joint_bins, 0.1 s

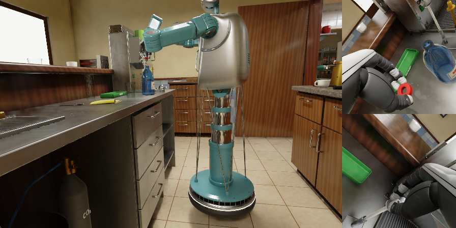R joints 97 17 -85 70 65 -66 43, 634 -55 1156, 4 1 -100, 97 25 4, 5, tips 15 37 125, 21 56 126, 4 56 125. L joints 68 44 -44 124 56 -102 49, 459 187 1168, 0 0 -100, -98 18 0, 22, tips 15 -25 125, 21 -62 126, 4 -62 126. Torso joints 396. Base. Camera -274 1358 1026, 43 -89 -18, -90 -43 -4

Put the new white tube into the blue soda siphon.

133 126 133 123 132 122 123 0 128 128 128 128 128 128 128 128 128 128 128 128 128 128 128 128 17 128 128 128 128 128 128 128 128 128 128 128 128 128
